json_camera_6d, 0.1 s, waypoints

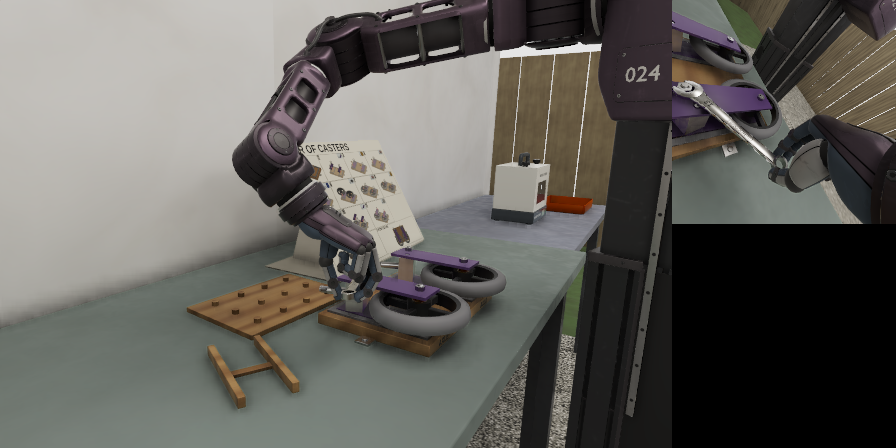R 18 87 599, 3 98 21, 100 -1 -10, 12, tips 13 26 104, 19 50 105, 6 51 105, -8 36 47, -18 36 43. Base. Camera 307, 1 -98 -21
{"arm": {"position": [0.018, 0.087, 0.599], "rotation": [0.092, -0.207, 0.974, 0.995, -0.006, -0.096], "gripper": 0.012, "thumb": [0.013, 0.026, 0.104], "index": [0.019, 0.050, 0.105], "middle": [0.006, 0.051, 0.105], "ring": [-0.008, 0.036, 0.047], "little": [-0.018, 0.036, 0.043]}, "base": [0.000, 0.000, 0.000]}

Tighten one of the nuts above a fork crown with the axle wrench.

{"arm": {"position": [0.008, 0.086, 0.601], "rotation": [0.153, -0.204, 0.967, 0.988, 0.014, -0.153], "gripper": 0.000, "thumb": [0.015, 0.043, 0.098], "index": [0.019, 0.041, 0.102], "middle": [0.005, 0.043, 0.100], "ring": [-0.009, 0.035, 0.047], "little": [-0.018, 0.036, 0.043]}, "base": [-0.001, 0.000, 0.000]}
